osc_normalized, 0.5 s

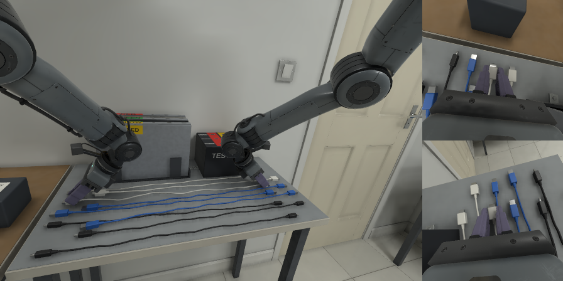R 413 -252 23, 0 -69 -72, -100 3 -2, 19. L 417 351 23, 0 69 -73, 100 2 3, 19. Base. Camera -144 156 405, 89 -30 -35, -29 -95 10

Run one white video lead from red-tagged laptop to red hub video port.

[0.010, 0.106, 0.198, 0.312, -0.318, -0.327, 1.00, 0.036, -0.240, 0.303, -0.322, -0.319, 0.314, 0.99, 0.000, 0.000, 0.000]
